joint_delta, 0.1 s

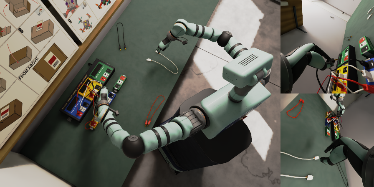R joints 75 28 -50 80 -119 82 123, 522 41 144, 9 0 -100, 0 100 0, 10, tips 12 23 105, 13 56 106, 6 36 62. L joints 1 111 -34 102 56 34 8, 468 485 145, 61 -7 -79, -68 48 -56, 2, tips 14 -29 104, 13 -49 106, 6 -38 52. Torso joints 261. Base. Camera -11 638 1333, 28 -26 -93, -53 -85 8

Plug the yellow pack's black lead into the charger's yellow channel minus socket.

R500500500500500500500501t499500501i500500500m500500500 L556456513475345404597498t501488496i502512496m500500500 B500500500
